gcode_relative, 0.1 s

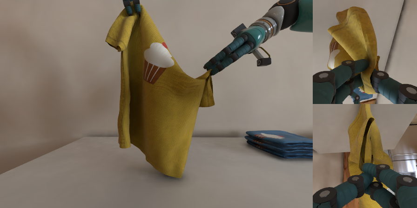R 524 -148 1088, 1 80 -60, -100 2 1, 0, tips 0 3 143, 12 5 147, -12 -5 144. L 517 61 1243, 34 -20 -92, 94 6 34, 0, tips 0 7 145, 12 -3 146, -12 -5 147. Base. Head 0 0. Camera 187 0 991, 100 0 0, 0 -100 0

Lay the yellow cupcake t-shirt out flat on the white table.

T1 G91 G1 X-0.9 Y10.2 Z-9.4
